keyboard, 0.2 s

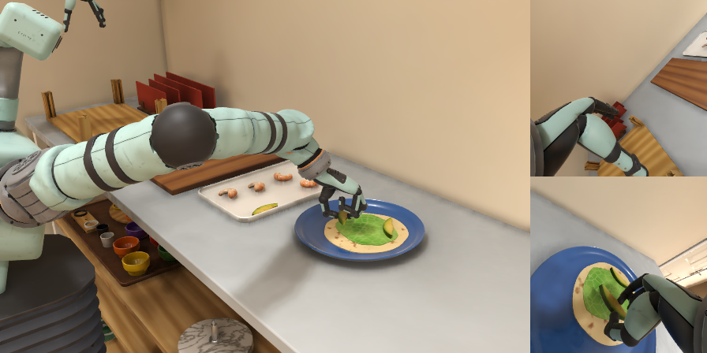R 126 518 996, -1 100 0, 98 1 -19, 7, tips 14 25 90, 15 52 91, 5 38 53. L -482 206 1550, 0 100 0, -82 0 -58, 81, tips 13 10 103, 18 -89 104, 3 -90 105. Base. Camera 552, -2 39 92, 100 5 0

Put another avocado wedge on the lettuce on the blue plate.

R> d2 f13 s2 q1 x7
